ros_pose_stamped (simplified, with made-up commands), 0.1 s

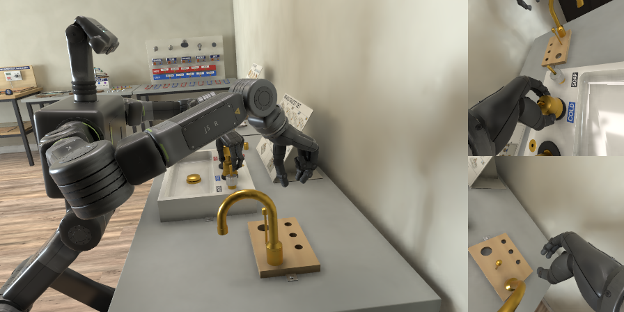R 544 -338 221, 0 1 -100, 92 39 1, 27, tips 15 26 125, 24 68 126, 6 68 125, -10 41 66, -21 39 60. L 428 47 120, 0 0 -100, -60 80 0, 38, tips 15 -21 124, 24 -73 125, 6 -73 125, -10 -43 56, -22 -42 51. Base. Camera 367 -1003 519, 7 94 -33, 99 -10 -6
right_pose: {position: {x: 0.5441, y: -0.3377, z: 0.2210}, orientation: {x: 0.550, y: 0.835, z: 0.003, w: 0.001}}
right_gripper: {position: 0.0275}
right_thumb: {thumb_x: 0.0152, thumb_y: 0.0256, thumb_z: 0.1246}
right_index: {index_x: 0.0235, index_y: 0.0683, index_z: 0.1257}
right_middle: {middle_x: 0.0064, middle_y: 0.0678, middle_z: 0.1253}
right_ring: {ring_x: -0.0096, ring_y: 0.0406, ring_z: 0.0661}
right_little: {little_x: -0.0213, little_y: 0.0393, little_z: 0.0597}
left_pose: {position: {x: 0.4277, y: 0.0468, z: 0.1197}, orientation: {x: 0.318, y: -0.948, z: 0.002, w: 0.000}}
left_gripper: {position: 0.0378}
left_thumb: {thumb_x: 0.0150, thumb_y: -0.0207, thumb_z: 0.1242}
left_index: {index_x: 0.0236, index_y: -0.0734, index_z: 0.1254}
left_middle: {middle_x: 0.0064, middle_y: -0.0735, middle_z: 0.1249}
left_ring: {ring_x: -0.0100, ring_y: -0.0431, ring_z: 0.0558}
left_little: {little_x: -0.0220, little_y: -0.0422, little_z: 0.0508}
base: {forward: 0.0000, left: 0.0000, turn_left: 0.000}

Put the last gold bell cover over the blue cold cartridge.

right_gripper: {position: 0.0273}
right_thumb: {thumb_x: 0.0149, thumb_y: 0.0255, thumb_z: 0.1247}
right_index: {index_x: 0.0234, index_y: 0.0678, index_z: 0.1259}
right_middle: {middle_x: 0.0064, middle_y: 0.0677, middle_z: 0.1256}
right_ring: {ring_x: -0.0096, ring_y: 0.0406, ring_z: 0.0662}
right_little: {little_x: -0.0211, little_y: 0.0393, little_z: 0.0597}
left_pose: {position: {x: 0.4279, y: 0.0465, z: 0.1147}, orientation: {x: 0.318, y: -0.948, z: 0.002, w: 0.000}}
left_gripper: {position: 0.0229}
left_thumb: {thumb_x: 0.0168, thumb_y: -0.0372, thumb_z: 0.1207}
left_index: {index_x: 0.0226, index_y: -0.0648, index_z: 0.1239}
left_middle: {middle_x: 0.0059, middle_y: -0.0659, middle_z: 0.1226}
left_ring: {ring_x: -0.0101, ring_y: -0.0434, ring_z: 0.0557}
left_little: {little_x: -0.0214, little_y: -0.0417, little_z: 0.0511}
base: {forward: 0.0001, left: 0.0001, turn_left: 0.000}
